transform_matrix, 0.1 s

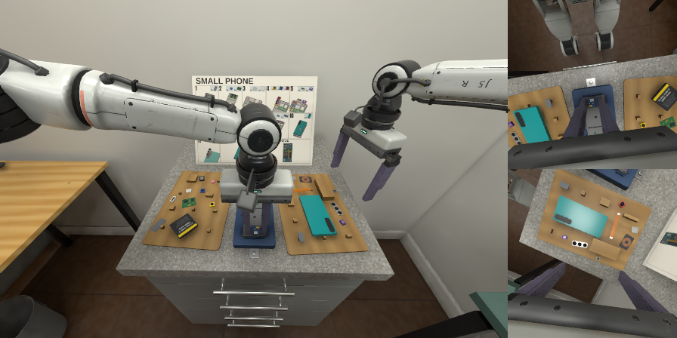R 531 -273 67, 0 0 -100, 96 28 0, 128. L 395 -4 33, 0 0 -100, 1 100 0, 26. Base. Head 0 40. Camera 155 0 418, 76 0 -64, 0 -100 0
right matrix: -0.277 0.961 -0.003 0.531 0.961 0.277 -0.002 -0.273 -0.001 -0.004 -1.000 0.067; gripper: 0.128
left matrix: -1.000 0.013 -0.003 0.395 0.013 1.000 0.001 -0.004 0.003 0.001 -1.000 0.033; gripper: 0.026
base: 0.000 0.000 0.000
head: 0.000 0.700

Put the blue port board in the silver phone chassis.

right matrix: -0.279 0.960 -0.004 0.531 0.960 0.279 -0.002 -0.273 -0.001 -0.004 -1.000 0.067
left matrix: -1.000 0.013 -0.003 0.395 0.013 1.000 0.001 -0.009 0.003 0.001 -1.000 0.037
head: 0.002 0.700
